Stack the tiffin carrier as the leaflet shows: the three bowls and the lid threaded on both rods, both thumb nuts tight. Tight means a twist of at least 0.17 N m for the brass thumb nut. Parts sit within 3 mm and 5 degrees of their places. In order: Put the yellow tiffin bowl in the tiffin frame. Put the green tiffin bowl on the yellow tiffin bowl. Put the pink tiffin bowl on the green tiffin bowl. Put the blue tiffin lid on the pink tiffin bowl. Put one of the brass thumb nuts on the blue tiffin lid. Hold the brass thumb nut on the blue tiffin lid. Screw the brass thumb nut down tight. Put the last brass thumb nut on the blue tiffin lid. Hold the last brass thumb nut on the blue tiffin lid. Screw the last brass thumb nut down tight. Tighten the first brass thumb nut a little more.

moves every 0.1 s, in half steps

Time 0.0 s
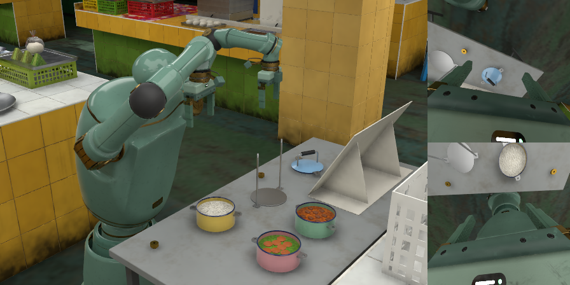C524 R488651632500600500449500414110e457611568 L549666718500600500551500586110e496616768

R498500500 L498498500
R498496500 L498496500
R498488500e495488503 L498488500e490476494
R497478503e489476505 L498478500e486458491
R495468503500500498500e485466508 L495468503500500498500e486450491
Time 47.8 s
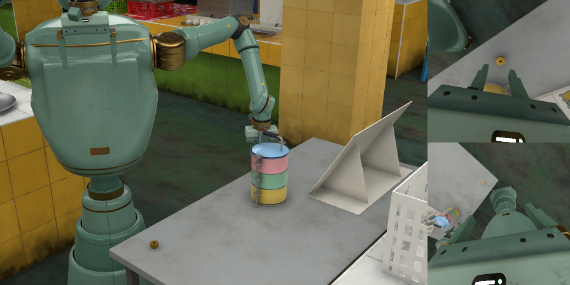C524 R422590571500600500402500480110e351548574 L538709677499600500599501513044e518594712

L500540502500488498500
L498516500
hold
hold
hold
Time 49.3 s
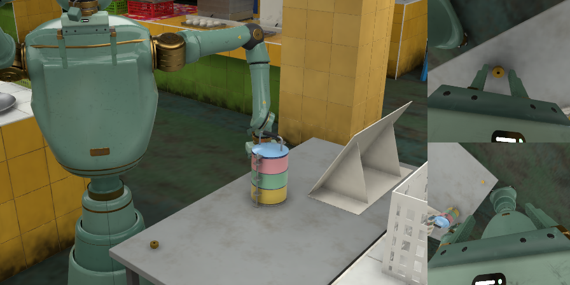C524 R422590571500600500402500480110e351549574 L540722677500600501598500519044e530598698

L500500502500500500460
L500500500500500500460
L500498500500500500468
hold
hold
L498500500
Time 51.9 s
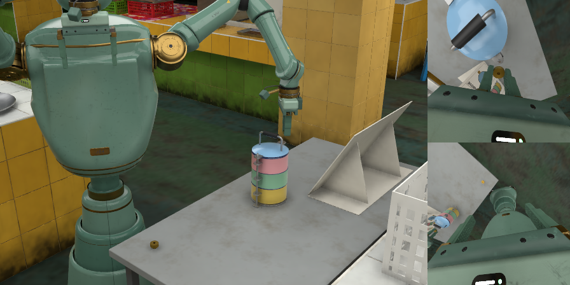C524 R422591570500600500402500480110e351548574 L558671655499600500494500600024e523564691

L500498502500500498500
L498498500
hold
L496500501
L483504498500500502500
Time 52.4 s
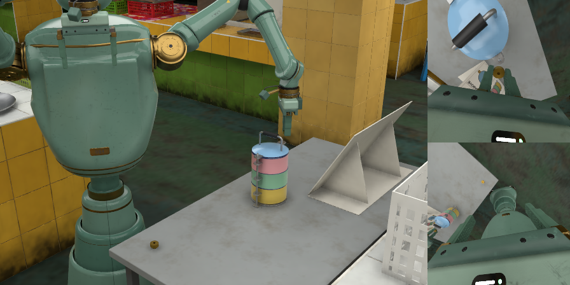C524 R422591570500600500402500480110e351548574 L558671655500600500494500600024e523564691

L470508495
L478510495e502502501
L494510499
L503510503
L505510503
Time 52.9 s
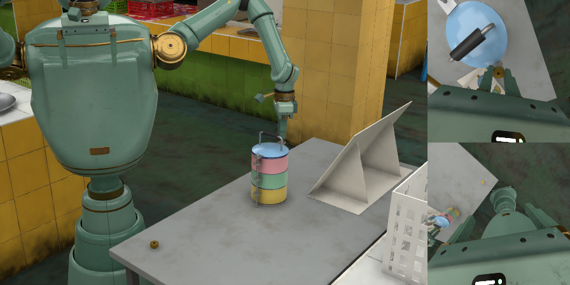C524 R422591571500600500402500480110e351548573 L554674654499600500494500600024e524564691

L502510500
L498512499
hold
hold
hold
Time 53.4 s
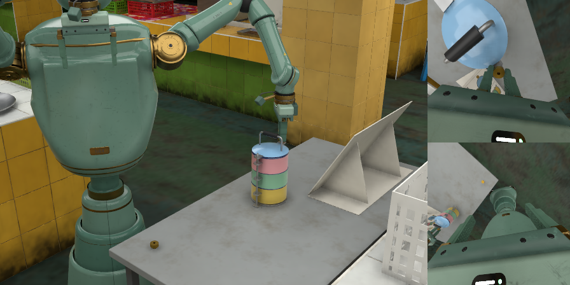C524 R422590571500600500402500480110e351548574 L554676654499600500494500600024e525565690

L498502499500550500500
L498502499500598500500
L498502499498614500500
L498502499499614502500e497530530
L498502499500616502500
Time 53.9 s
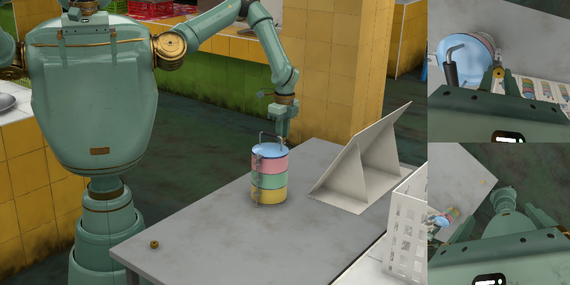C524 R422590571500600500402500480110e351548574 L554676655499600501568500574024e524570696

L497502497498616500500
L497502497498616500500e495530524
L497502497499614502500
L497502497499616502500
L497502497499616502500e496530519
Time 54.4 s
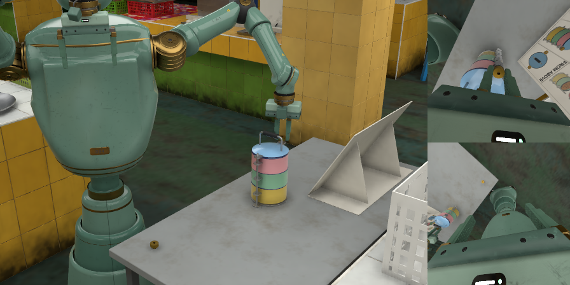C524 R422590571500600500402500480110e351548574 L555676655500600501593500462024e523577702

L497502497499614502500
L495504497499616502500
L495504497499616502500e496528517
L495504497499614502500
L495504497499614502500e497530513
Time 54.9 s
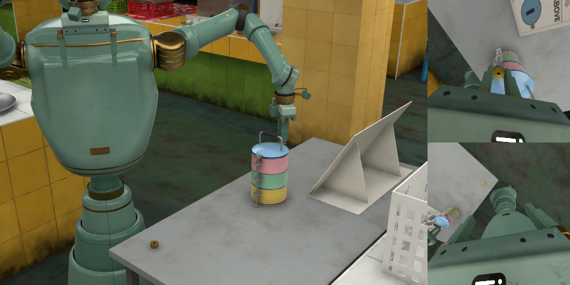C524 R422590571500600500402500480110e351548574 L555676655500600501520501402023e521584706

L495504497499616502500
L495504497499618502500
L495504497499614502500e495528512
L495504497499614502500
L495504497497608503515e495528512
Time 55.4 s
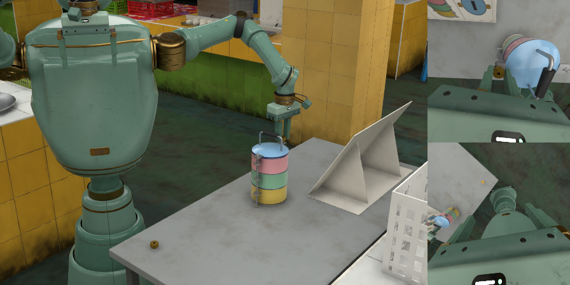C524 R422590571500600500402500480110e351548574 L555676654500600501416501446023e520590709

L495504497497566503500
L496502499499524502500
hold
L500498500500492500500
L500500500500452500500
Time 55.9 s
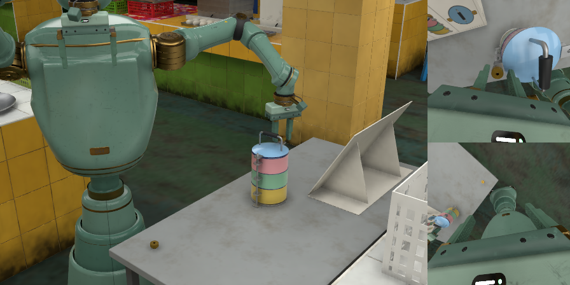C524 R422590571500600500402500480110e351548574 L554676654499600500410499457038e520593710

L500500500500410500500e502480493
L500498500502390500500e502480493
L498498500502388500500
L498500500502390500500e504474491
L500500502502388500500
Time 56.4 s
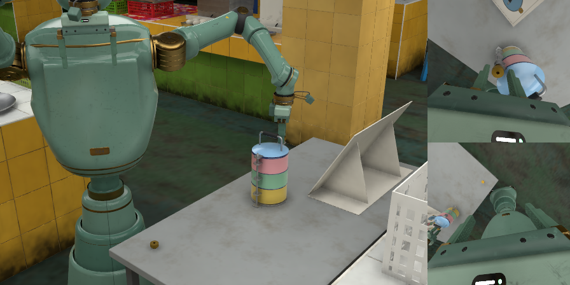C524 R422590571500600500402500480110e351548574 L554676654499600500491500400038e521586708

L500498502500388500500e503478489
L500498500500390498500
L500500500502390500500e505478486
L500500500502388500500
L500498500502388500500e505480486
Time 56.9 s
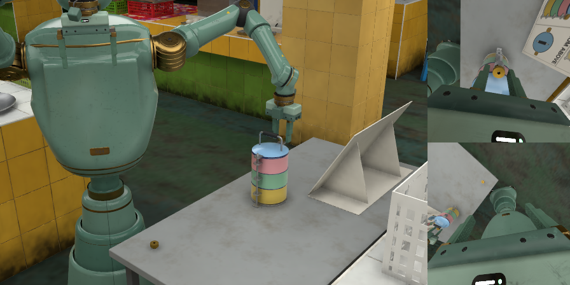C524 R422590571500600500402500480110e351548574 L554676654500600501583501445038e522580704

L498498500500390500500
L500500500500388500500
L498500500502388500500
L500498500502390500500e504480483
L500498500500390500500
